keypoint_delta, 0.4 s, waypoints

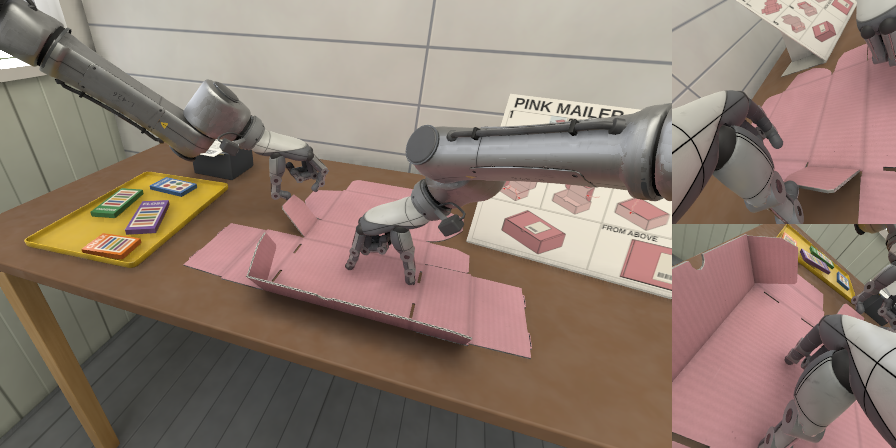R 83 395 493, -1 100 1, -92 -1 40, 64, tips 9 -6 134, 16 101 137, 7 48 68, -11 46 61. L -59 344 675, 20 98 6, -93 21 -29, 27, tips 15 -20 122, 17 -80 124, 7 -47 80, -11 -43 71. Base. Camera 411, 2 52 85, 100 -3 0

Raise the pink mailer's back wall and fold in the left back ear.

R503513498484500505511499493t500513502i501495501m500501501r500500501 L532489490504500499499502482t501498500i500500500m500499500r500500500 B500500500
